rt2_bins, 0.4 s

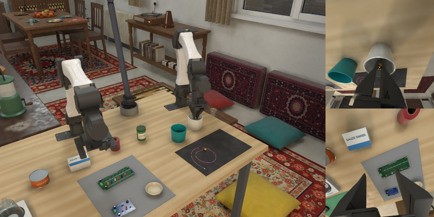R 398 -293 117, -2 2 -100, 3 100 2, 75. L 292 236 57, 26 -8 -96, 27 96 -1, 13. Camera 1204 -445 731, -77 42 -49, 48 88 0

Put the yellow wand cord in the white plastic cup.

0 128 128 128 128 128 128 0 128 128 112 128 127 128 223
